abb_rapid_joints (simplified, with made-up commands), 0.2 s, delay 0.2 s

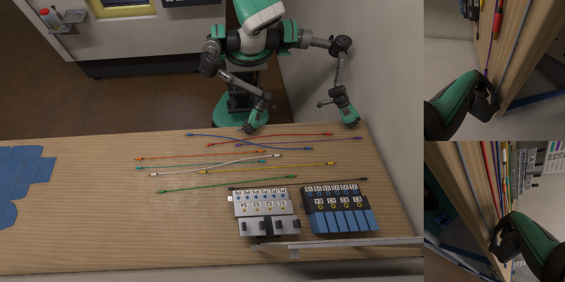R joints 124 12 -117 93 -119 94 -117, 587 -93 3, 2 -68 -73, 100 4 0, 0, tips 18 39 107, 19 52 108, 6 43 71, -10 40 64, -21 39 57. L joints 96 77 -85 102 35 -68 20, 591 511 2, 3 68 -73, -100 4 0, 0, tips 18 -40 106, 19 -52 107, 6 -43 72, -10 -40 64, -22 -39 58. Torso joints 155. Base. Camera 1149 -252 1003, -45 -2 -89, 5 100 -5
T_ROB_R: MoveAbsJ [124.0,12.5,-116.8,92.9,-119.0,93.7,-116.8], v10, fine, tool0;
T_ROB_R: g_MoveTo 0.0;
T_ROB_R: Set_thumb [17.6,38.9,107.0];
T_ROB_R: Set_index [19.3,52.3,108.1];
T_ROB_R: Set_middle [6.2,43.5,71.1];
T_ROB_R: Set_ring [-10.0,39.9,63.6];
T_ROB_R: Set_little [-20.9,39.2,57.2];
T_ROB_L: MoveAbsJ [95.9,77.5,-85.4,101.7,35.0,-67.5,19.7], v10, fine, tool0;
T_ROB_L: g_MoveTo 0.0;
T_ROB_L: Set_thumb [17.9,-39.5,106.0];
T_ROB_L: Set_index [19.1,-52.0,107.3];
T_ROB_L: Set_middle [6.4,-43.2,72.1];
T_ROB_L: Set_ring [-9.8,-40.1,64.1];
T_ROB_L: Set_little [-21.5,-39.1,58.1];
Set_torso [154.9];
Set_base [0.0,0.0,0.0];

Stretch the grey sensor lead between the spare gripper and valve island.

T_ROB_R: MoveAbsJ [128.1,12.3,-112.7,90.6,-114.3,97.6,-118.6], v200, fine, tool0;
T_ROB_R: Set_thumb [20.0,56.0,95.0];
T_ROB_R: Set_index [22.7,35.8,96.1];
T_ROB_R: Set_middle [6.2,43.6,66.2];
T_ROB_R: Set_ring [-9.9,39.9,58.8];
T_ROB_R: Set_little [-20.8,39.6,53.5];
T_ROB_L: MoveAbsJ [99.7,76.1,-80.8,101.7,39.3,-75.6,18.0], v200, fine, tool0;
T_ROB_L: g_MoveTo 0.5;
T_ROB_L: Set_thumb [20.4,-56.5,95.2];
T_ROB_L: Set_index [22.7,-36.4,96.6];
T_ROB_L: Set_middle [6.5,-43.2,68.3];
T_ROB_L: Set_ring [-9.8,-40.1,59.5];
T_ROB_L: Set_little [-20.3,-39.8,55.1];
Set_base [0.0,0.1,0.0];
